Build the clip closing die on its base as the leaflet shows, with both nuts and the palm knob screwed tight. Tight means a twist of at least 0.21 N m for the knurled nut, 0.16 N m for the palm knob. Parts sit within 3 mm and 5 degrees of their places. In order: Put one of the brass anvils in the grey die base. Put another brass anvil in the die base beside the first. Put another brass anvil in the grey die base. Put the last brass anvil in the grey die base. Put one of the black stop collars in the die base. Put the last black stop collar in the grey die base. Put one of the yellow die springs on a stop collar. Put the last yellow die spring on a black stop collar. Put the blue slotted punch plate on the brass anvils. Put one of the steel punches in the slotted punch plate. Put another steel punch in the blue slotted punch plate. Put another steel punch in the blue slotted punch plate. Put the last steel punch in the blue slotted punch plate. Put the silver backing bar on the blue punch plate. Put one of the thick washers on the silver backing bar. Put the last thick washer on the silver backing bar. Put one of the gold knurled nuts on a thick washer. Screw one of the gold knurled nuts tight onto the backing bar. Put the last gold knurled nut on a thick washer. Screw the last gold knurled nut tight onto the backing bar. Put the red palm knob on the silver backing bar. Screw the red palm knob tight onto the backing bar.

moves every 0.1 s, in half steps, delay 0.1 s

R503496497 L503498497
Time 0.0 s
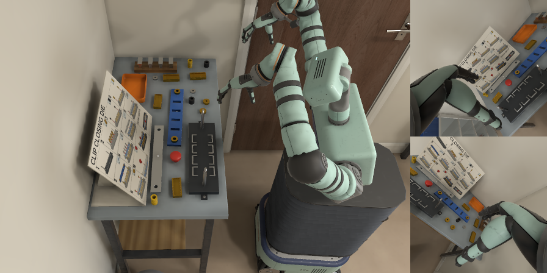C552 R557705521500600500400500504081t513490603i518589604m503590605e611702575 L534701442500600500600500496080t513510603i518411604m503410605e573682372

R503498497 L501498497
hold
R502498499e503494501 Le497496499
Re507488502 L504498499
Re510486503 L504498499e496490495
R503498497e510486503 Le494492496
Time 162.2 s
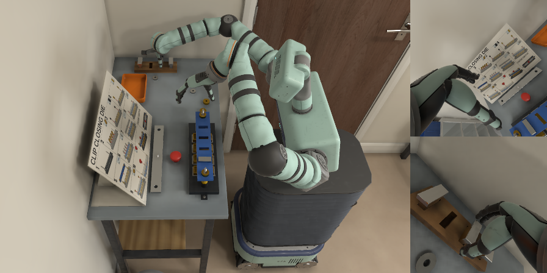C552 R461786583500600500494500600062t513502605i520576605m506577605e536727573 L503701442500600500600500505080t513510603i518411604m503410605e549680375

Rt500502500i500498500m500497500
Rt500504500i500495500m500495500
Rm500495500
Rt500504500i500495500m500495500
Rt500504500i500495500m500495500
Rt500504500i500495500m500495500
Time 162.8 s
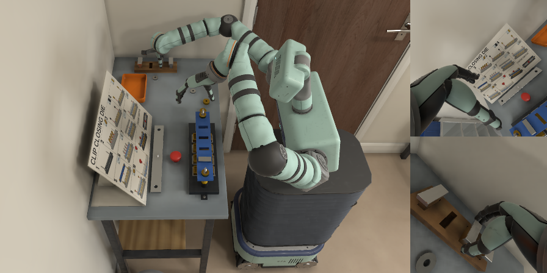C552 R461786583500600500494500600050t513507605i520569605m506570605e536727573 L503701442500600500600500505080t513510603i518411604m503410605e549680375

Rt500504500i500495500m500495500
Rt500504500i500495500m500495500
Rt500504500i500495500m500495500
Ri500498500m500498500
Rt500513498i499495499m500496498
Rt501521496i499492498m500492497
Rt501521496i499491498
Rt502521496i499488498m499489497
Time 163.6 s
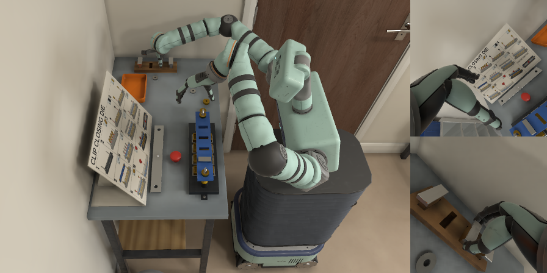C552 R461786583500600500494500600041t513512604i520565605m506565605e536727573 L503701442500600500600500505080t513510603i518411604m503410605e549680375

hold
hold
hold
R502480498
R502464498
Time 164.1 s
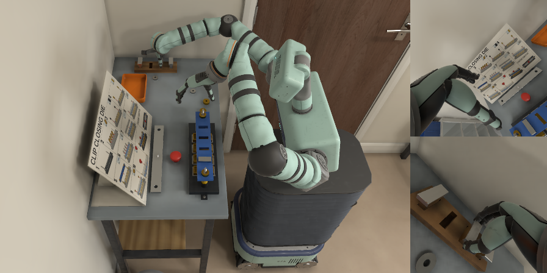C552 R461785583500600500494500600041t513511604i520564605m505565605e536726573 L503701442500600500600500505080t513510603i518411604m503410605e549680375

R503462493
R506468487
R506474468
R509478448500496500500
R515478426500482500500
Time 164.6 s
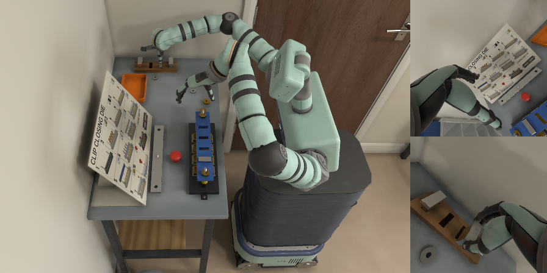C552 R462778576500600500492500600041t513511604i520564605m505564605e536723573 L503701442500600500600500505080t513510603i518411604m503410605e549680375

R520474411500470500500
R527470405500466500500
R531468401498464500500
R533470400498464498500
R535470402500464498500
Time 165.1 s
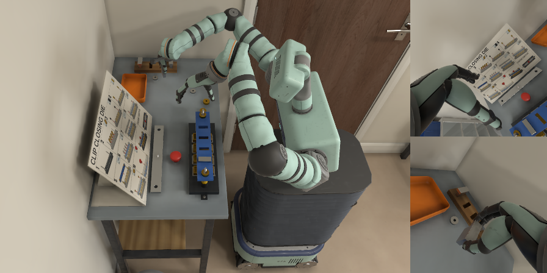C552 R468772551499600500462500592041t513511605i520564605m505564605e538719573 L503701442500600500600500505080t513510603i518411604m503410605e549680375

R537470404500464498500
R539470403500466498500t500521496
R539470403498466500500
R541472405498466498500
R541472405500466498500
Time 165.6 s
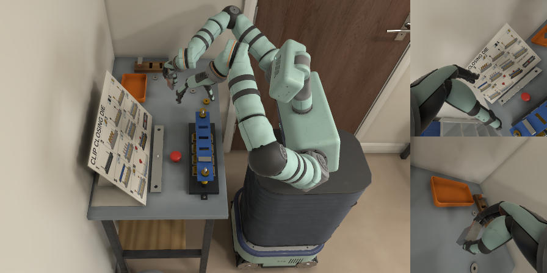C552 R478765525499600500434500575041t512511604i520564605m505565605e536714570 L503701442500600500600500505080t513510603i518411604m503410605e549680375

R543474403500466498500
R543476403500466498500
R543476405500466500500
R545478404498468500500
R545480404498468498500
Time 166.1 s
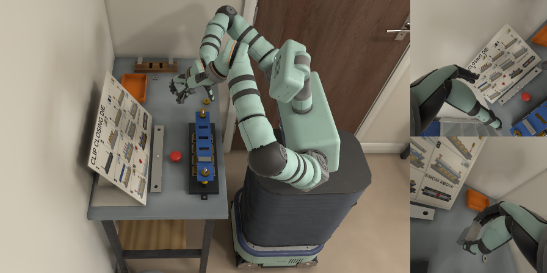C552 R490759499499600500414499551041t512511604i520564605m505565605e530708559 L503701442500600500600500505080t513510603i518411604m503410605e549680375

R545482404500468498500
R545486402500466498500
R545488402498466500500
R545492404498466500500e470502434
R545498404498466498500e469512429
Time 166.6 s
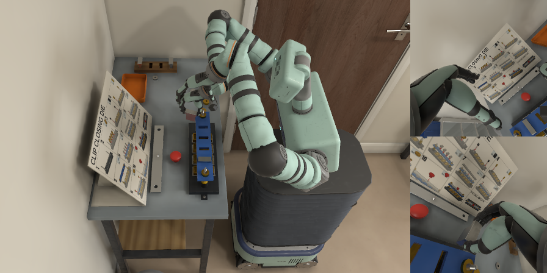C552 R502757473500600501402499522041t512511604i520564605m505565605e522704542 L503701442500600500600500505080t513510603i518411604m503410605e549680375

R545504404498466498500e471514430
R543508411500468500500e473520430
R536510420498472500500e476524437
R530514440498482498500
R521512460
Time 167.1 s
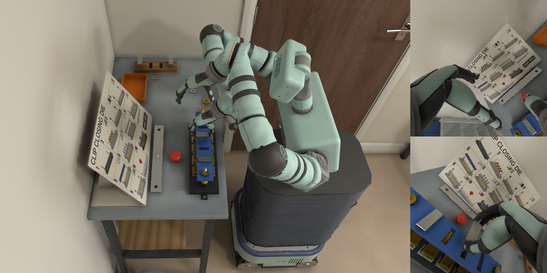C552 R511760451500600501400500496041t512511604i520564605m505565605e517707524 L503701442500600500600500505080t513510603i518411604m503410605e549680375

R512506479498498500500t502522496
hold
hold
hold
hold
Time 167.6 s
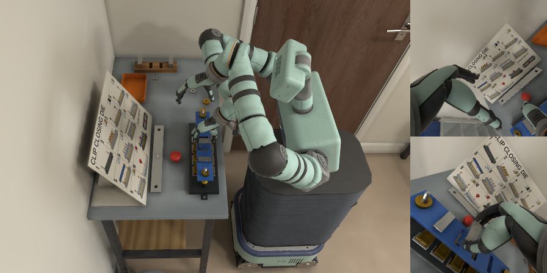C552 R513761448500600500400500495041t512511605i520564605m505565605e516707521 L503701442500600500600500505080t513510603i518411604m503410605e549680375

hold
R502496502
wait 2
R503502504498500500500
R503506504
R503510504498502500500
R502512502
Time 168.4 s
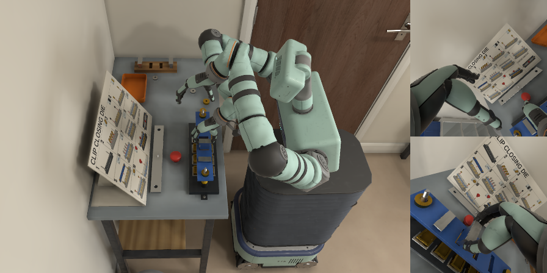C552 R513763449500600499400500496041t512511605i520564605m505565605e516709522 L503701442500600500600500505080t513510603i518411604m503410605e549680375

R502506502500500500500
hold
hold
R502506500
R502516500
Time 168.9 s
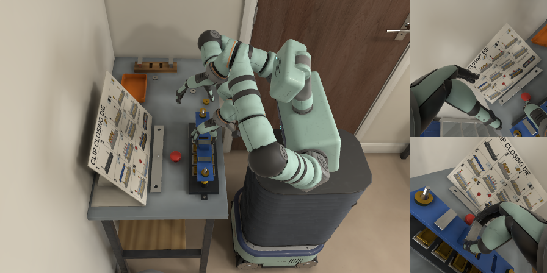C552 R513765449500600499400500496041t512511605i520564605m505565605e515710521 L503701442500600500600500505080t513510603i518411604m503410605e549680375

R502520502
R502520502
R502516502
R502510502
R504504499
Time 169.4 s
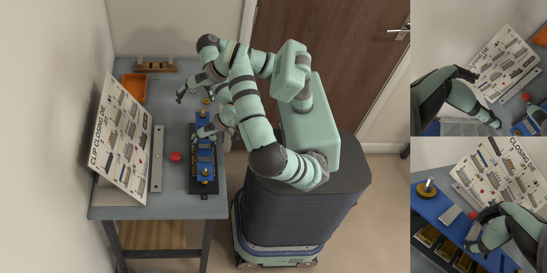C552 R513771449500600499400500496041t513511605i520564605m505565605e514713521 L503701442500600500600500505080t513510603i518411604m503410605e549680375

hold
R502496502
hold
R502498502t502516498i499491499m500492499
Rt501506500i500497500m500497500
Rt500499500i500501500m500501500
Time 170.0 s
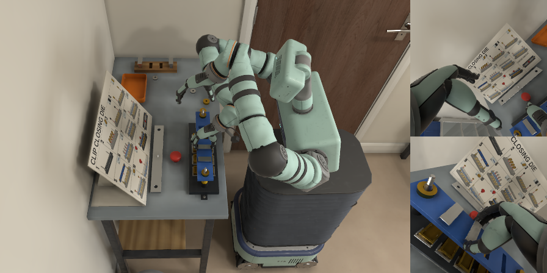C552 R513772449500600499400500496041t513511605i520565605m505565605e514714521 L503701442500600500600500505080t513510603i518411604m503410605e549680375

Ri500501500
Rt500499500i500502500m500502500
Rt500498500i500502500m500503500
Rt500495500i500506500m500506500
Rt500494500i500507500m500509500
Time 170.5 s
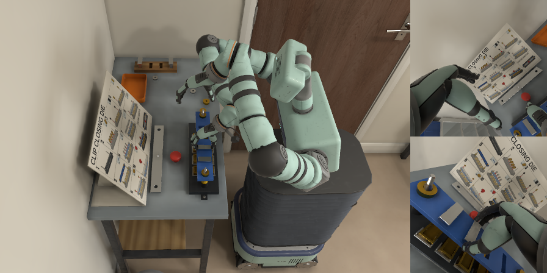C552 R513772449500600499400500496047t513508605i520568606m505568605e514714521 L503701442500600500600500505080t513510603i518411604m503410605e549680375

R502496500t500496500i500506500
Rm500503500
hold
hold
R502478502t500505500i500495500m500494500e501500504
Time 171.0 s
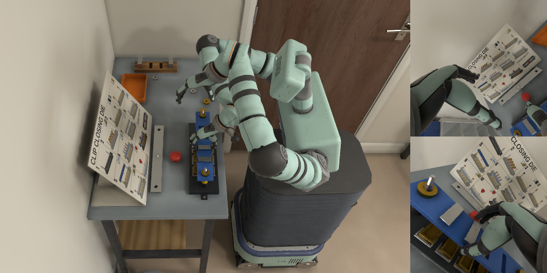C552 R513771449500600499400500496059t513503605i520574606m505575605e514714520 L503701442500600500600500505080t513510603i518411604m503410605e549680375

R502462502t500510500i500490500m500489500
R501462504t500511500i500489500m500488500
R496468509t500509500i500496500m500495500
R482480524t500503500i500496500m500496500
R467492541t500503500
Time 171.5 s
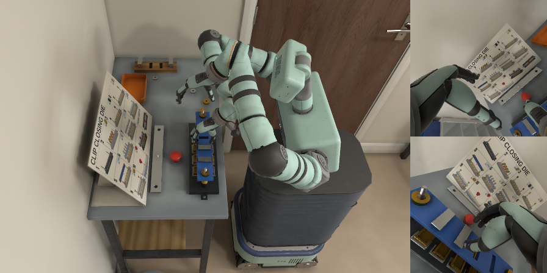C552 R511764451500600499400500496036t513515605i520564606m505563605e515710525 L503701442500600500600500505080t513510603i518411604m503410605e549680375

R452498558500498500500t500503499i500495499m500497499
R442498570t500501500i500499500m500499500
R437500577t500501500e512548585
R435500577e517550580
R433502575
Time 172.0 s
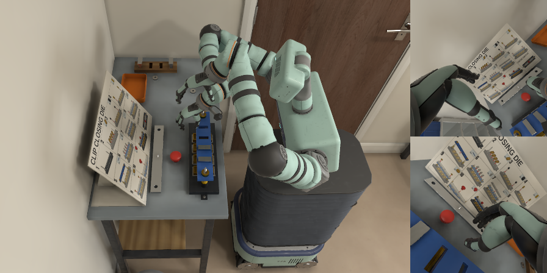C552 R494764470501600498400501495032t513517605i520562606m505561605e518721547 L503701442500600500600500505080t513510603i518411604m503410605e549680375

R433502575502500502500
R435504577
R435502577
R435504577
R437504579
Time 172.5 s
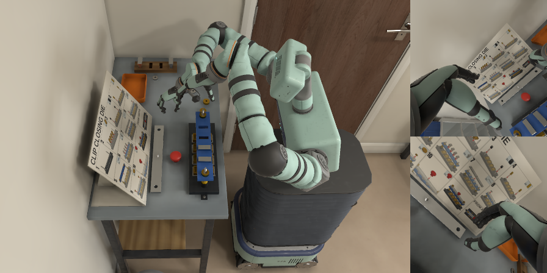C552 R475766491501600499400501495032t513517605i520562606m505561605e526728563 L503701442500600500600500505080t513510603i518411604m503410605e549680375

R440504580500498502500
R441504580
R442506582
R444508582
R446506583
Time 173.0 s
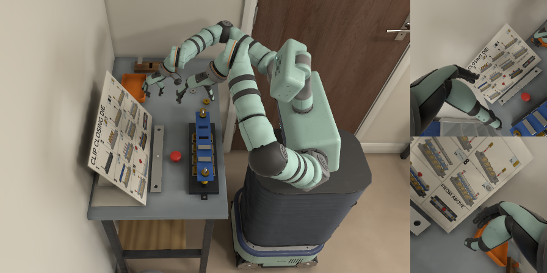C552 R458768514501600499400501493032t513517605i520562606m505561605e532733571 L503701442500600500600500505080t513510603i518411604m503410605e549680375

R449506587
R453508588502500502500
R455510588
R459508589
R462510592
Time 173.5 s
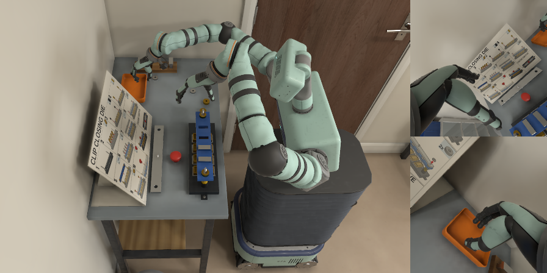C552 R445771539501600499400501493032t513517605i520562606m505561605e534736573 L503701442500600500600500505080t513510603i518411604m503410605e549680375

R466510592
R472510593
R479512593
R485512594502498502500
R492512589
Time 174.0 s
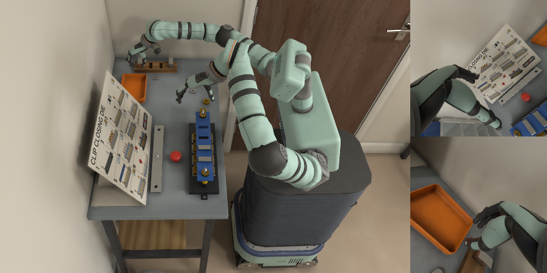C552 R437775566500600500400500493032t513517605i520562606m505561605e533740572 L503701442500600500600500505080t513510603i518411604m503410605e549680375

R498510580
R503508560
R507506537
R505502517
hold
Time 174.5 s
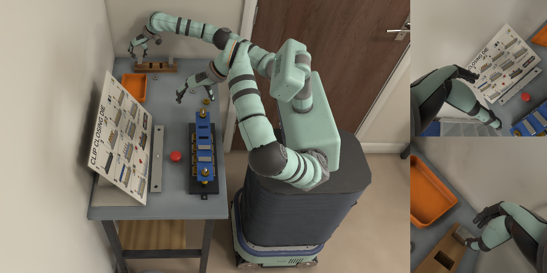C552 R437779582500600500400500492032t513517605i520562606m505561605e531741570 L503701442500600500600500505080t513510603i518411604m503410605e549680375

R503494495500500500500
hold
R504498497
R504512497500502500500
R505526495500504500500
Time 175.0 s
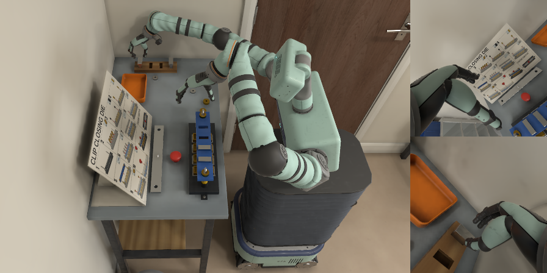C552 R437780581500600500400500493032t513517605i520562606m505561605e531742570 L503701442500600500600500505080t513510603i518411604m503410605e549680375

R505528495
R504522497
R504512497
hold
hold
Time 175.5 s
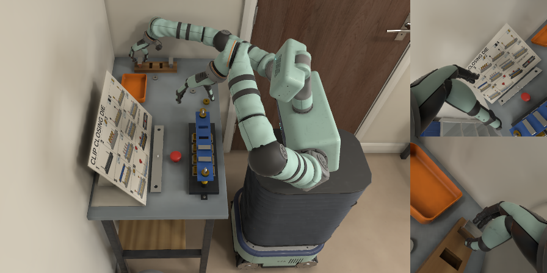C552 R437786581500600500400500494032t513517605i520562606m505561605e532745571 L503701442500600500600500505080t513510603i518411604m503410605e549680375

hold
hold
hold
R505494495
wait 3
Rt500505500i500494500m500495500
hold
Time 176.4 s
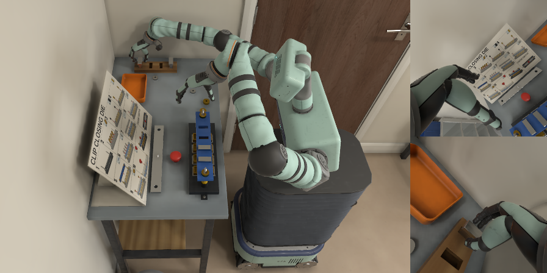C552 R437786581500600500400500494031t513517605i520562606m505561605e532745571 L503701442500600500600500505080t513510603i518411604m503410605e549680375

Rt500505500i500494500m500495500
Rt500505500i500494500m500495500
Rt500504500i500494500m500495500
Rt500504500i500493500m500495500
Rt500504499i499497499m500499499
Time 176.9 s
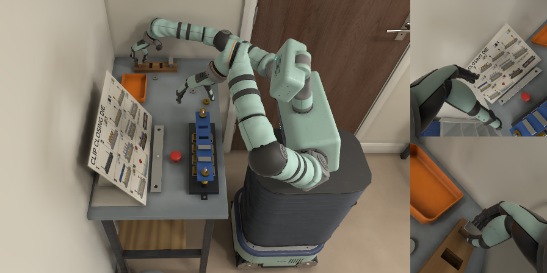C552 R437785581500600500400500494017t513523605i521553606m505553606e532745571 L503701442500600500600500505080t513510603i518411604m503410605e549680375

Rt501513496i499494497m500496498
Rt502520493i498491496m500493496
Rt502521492i498489496m500491496
Ri498488496
hold
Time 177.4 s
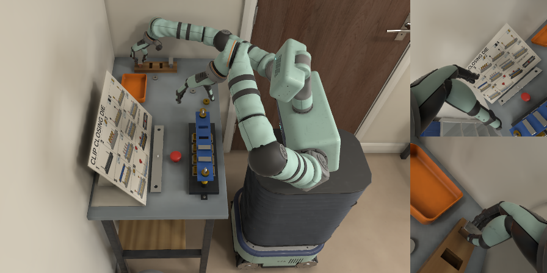C552 R437786581500600500400500494015t513525604i520552605m506553605e532745571 L503701442500600500600500505080t513510603i518411604m503410605e549680375

Rt502520493
hold
hold
R504478497
R504462497
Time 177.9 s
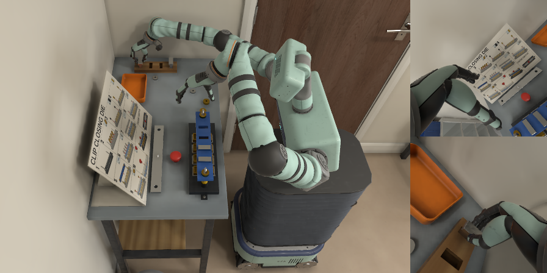C552 R437784581500600500400500494015t513525604i521552605m506553605e532744571 L503701442500600500600500505080t513510603i518411604m503410605e549680375

R503458493
R506462487
R506462468500494500500
R509464448500488500500
R515464424500478500500e503486504
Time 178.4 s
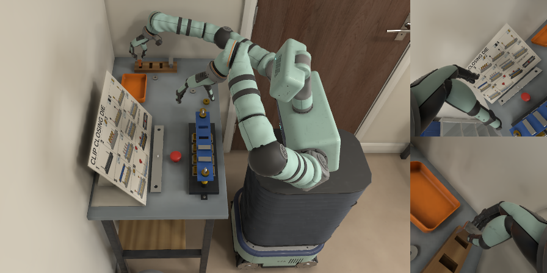C552 R437775574500600500401500489015t513525604i521552605m506553605e533741572 L503701442500600500600500505080t513510603i518411604m503410605e549680375

R520462409500468500500e503486504
R525462402500462500500
R528464399498462500500
R534464398498462500500
R541468401500462498500
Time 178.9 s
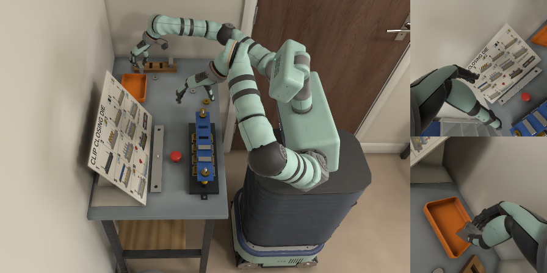C552 R444767548499600500409500458015t513525604i521552605m506553605e535738574 L503701442500600500600500505080t513510603i518411604m503410605e549680375

R545470402500462498500
R549472403498464500500
R554474407498464500500t504520493m499490496
R558474408498464498500
R565478411500464498500
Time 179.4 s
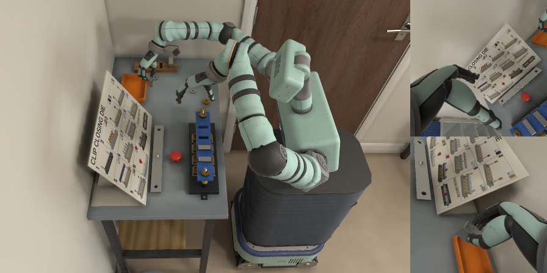C552 R457760523500600500429500430015t514525604i521552605m506552605e535737574 L503701442500600500600500505080t513510603i518411604m503410605e549680375

R570480414500464498500
R572482418498466498500
R575486419498466498500
R577488421500466498500
R579490422500468498500
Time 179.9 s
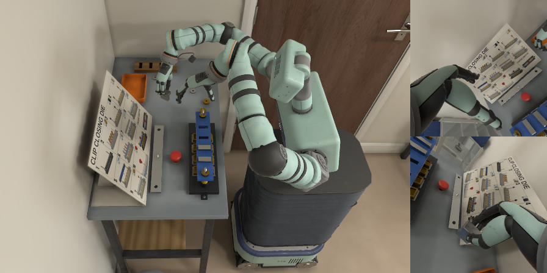C552 R477757501500600501455501411015t514525604i521552605m506552605e533736572 L503701442500600500600500505080t513510603i518411604m503410605e549680375

R582492426498468498500
R585494430498466498500
R587500431500466498500
R587504433500466498500
R583506440498468498500
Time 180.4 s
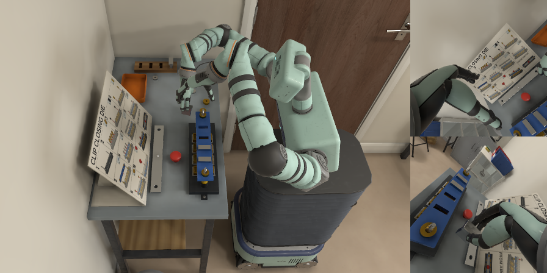C552 R499758482500600501484501401015t514525604i521552606m506552605e529737568 L503701442500600500600500505080t513510603i518411604m503410605e549680375

R574508450498470500500
R558510463500474500500
R538510477500480498500
R520506488t501521492m499492496
hold
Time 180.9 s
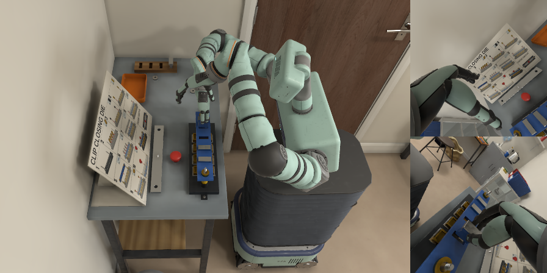C552 R512761474500600500504500400015t514525604i521552606m506552605e525739564 L503701442500600500600500505080t513510603i518411604m503410605e549680375

R502496498500498500500
hold
hold
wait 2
R502498502
hold
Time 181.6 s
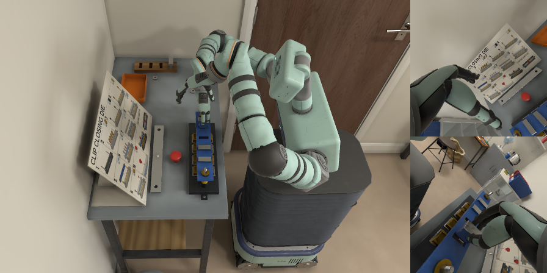C552 R512761474500600500505500400015t513525604i521552606m506553605e525739564 L503701442500600500600500505080t513510603i518411604m503410605e549680375

hold
hold
R502498502500502500500
R501502504500504502500
R501504504
R502506502
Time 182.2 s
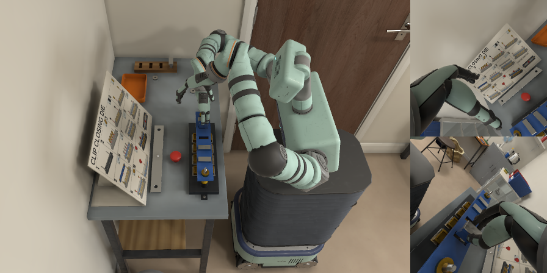C552 R512762474500600500503500400015t513525604i521552606m506553605e526740565 L503701442500600500600500505080t513510603i518411604m503410605e549680375

R502506500
R502506500
hold
R504498499
hold
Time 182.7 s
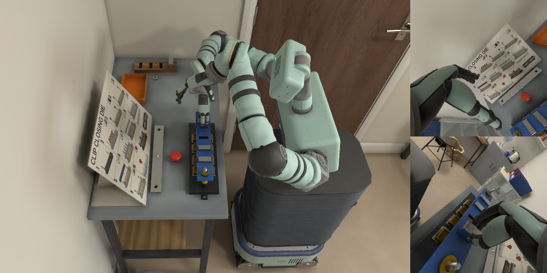C552 R512764475499600500503500400015t513525604i521552606m506553605e526741565 L503701442500600500600500505080t513510603i518411604m503410605e549680375

hold
R502508498
R502518498
R502520500
R502520500
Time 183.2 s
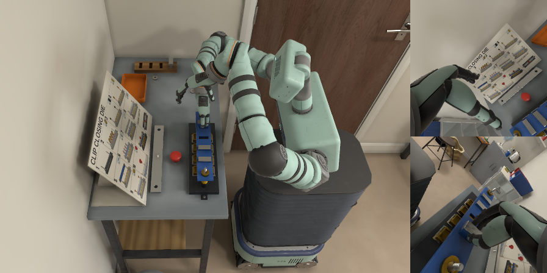C552 R512767475499600500503500400015t513525604i521552606m506553605e527744565 L503701442500600500600500505080t513510603i518411604m503410605e549680375

R504516499
R502510500
hold
R502498500
hold
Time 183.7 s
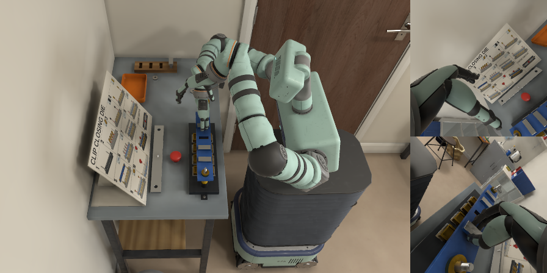C552 R512771475500600500503500400015t513525604i521552606m506553605e527746565 L503701442500600500600500505080t513510603i518411604m503410605e549680375

hold
Rt502515495i498491497m499493497
Rt501505499i499497499m500498499
Rt500499500i500501500m500501500
Rt500499500i500501500m500501500
Rt500499500i500502500m500502500
